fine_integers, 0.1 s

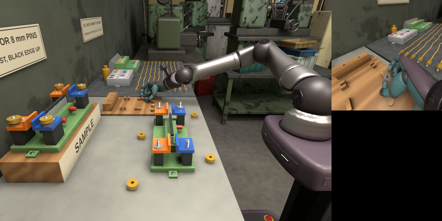R 590 -399 17, 65 30 -70, 48 -87 7, 20, tips 17 23 106, 17 72 108, 6 44 74, -9 40 66, -21 39 59. Base. Camera 502 531 408, -3 -90 -44, -100 2 1
59026,-39887,1659,-26878,-7357,-11529,2039,1684,2251,10606,1674,7183,10796,648,4398,7446,-949,4043,6583,-2086,3920,5945,0,0,0

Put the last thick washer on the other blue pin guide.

59040,-39871,1419,-26882,-7352,-11515,2054,1687,2243,10608,1700,7192,10767,662,4390,7521,-954,4053,6589,-2077,3919,5960,-7,4,0
